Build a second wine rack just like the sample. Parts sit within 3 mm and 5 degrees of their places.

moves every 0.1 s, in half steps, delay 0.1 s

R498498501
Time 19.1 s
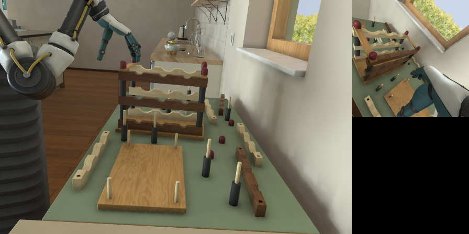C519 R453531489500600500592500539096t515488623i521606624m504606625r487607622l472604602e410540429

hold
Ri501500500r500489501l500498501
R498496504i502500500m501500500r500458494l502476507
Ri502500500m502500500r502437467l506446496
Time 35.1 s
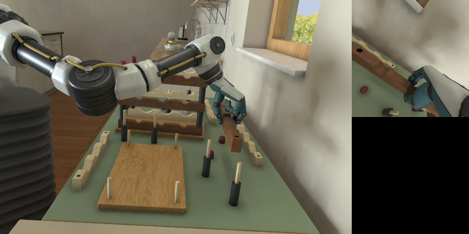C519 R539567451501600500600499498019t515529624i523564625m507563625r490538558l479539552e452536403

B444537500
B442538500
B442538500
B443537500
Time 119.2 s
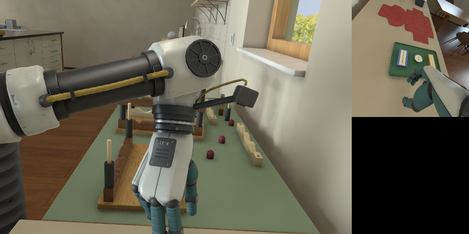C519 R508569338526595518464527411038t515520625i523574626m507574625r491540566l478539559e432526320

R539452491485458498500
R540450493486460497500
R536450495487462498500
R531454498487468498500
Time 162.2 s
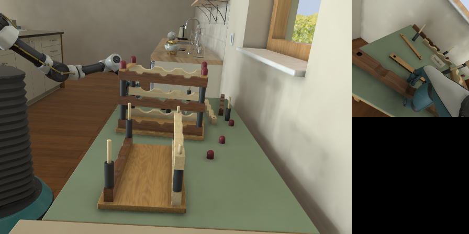C519 R442607651500600500600500501039t515520624i524574626m506574625r490540566l479539559e354567601

R497502499
hold
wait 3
R498498501
hold
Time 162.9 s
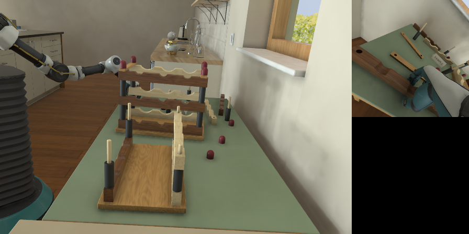C519 R442608651500600500600500501039t515520624i524574626m506574625r490540566l479539559e354567601

hold
hold
Rt500505500i500493499m500495500
hold
Rt500505500i500494500m500495500
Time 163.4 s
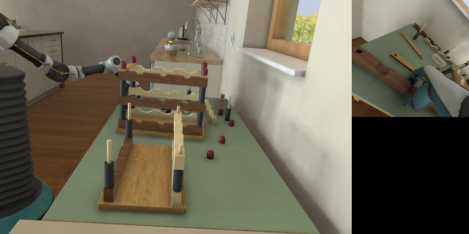C519 R443609651500600500600500501033t515523624i524570625m506571625r490540566l479539559e354567601

Rt500504500i500496500m500495500
Rt500504500i500496500m500495500
Rt500504500i500495500m500495500
Rt500502500i500495500m500495500
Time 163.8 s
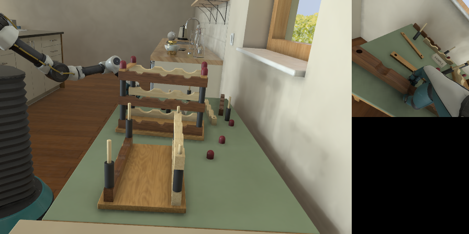C519 R442609651500600500600500501023t515527625i524565625m506565625r490540566l479539559e354567601

Ri500499500m501500500
Rt501508498i499497499m500498499r500500499l500500499
Rt501515496i499495498m500495498r500500497l500500497
Rt502519494i499492497m499492497
Rt502517495r500500497l501500497
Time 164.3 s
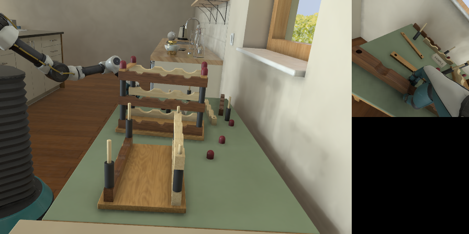C519 R442609651500600500600500501020t515529624i523563626m506564625r490540565l479539558e354567601

Rt502518495i499491498m500492497r500500497
Rr500500497l501501498
Rr500500497l500500498
hold
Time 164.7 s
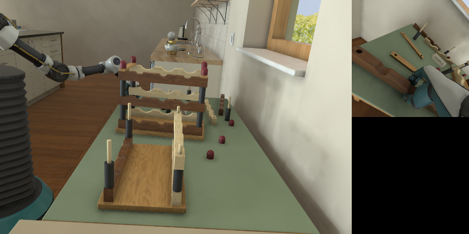C519 R442609651500600500600500501019t515529624i524563626m507564625r490540561l479540555e354567601

Ri498491497r500501497l500500498
Rr500498499l500501498
hold
Ri499491497
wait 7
R497474499
R499448498
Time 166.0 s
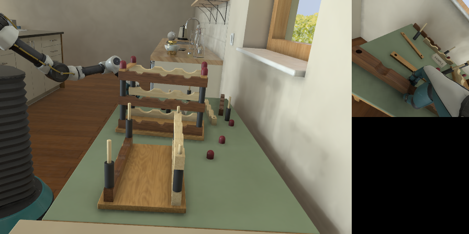C519 R442609651500600500600500501019t515529624i524563625m507563625r491538559l479540552e354567601

R508412498500496500500
R515392494499490503500
R523380491498486501500
R523380488500482500500
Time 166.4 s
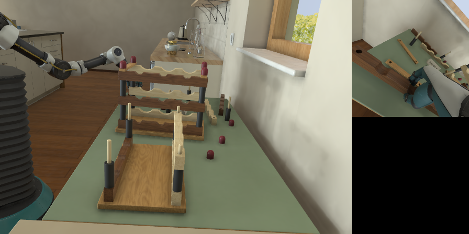C519 R445593650499600500600501505019t515529624i524563625m507563625r491538559l479540552e357564602

R524378486500482500500
R520378483501482502500
R519376482499482503500
R517378481498482501500
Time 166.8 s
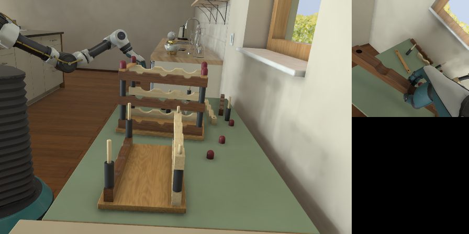C519 R450570647498600500599502517019t515529624i524563625m507563625r491538559l479540552e364555603

R516378479500480500500
R513380478500480500500
R512388477501482502500
R508400479501484502500
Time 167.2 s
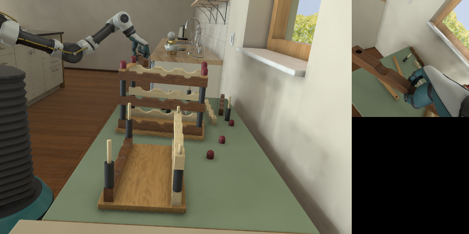C519 R453548643498600499596502529019t515529624i524563625m507563625r491538559l479540552e372543603

R506422483500488500500
R502442487500490500500
R499466494
hold
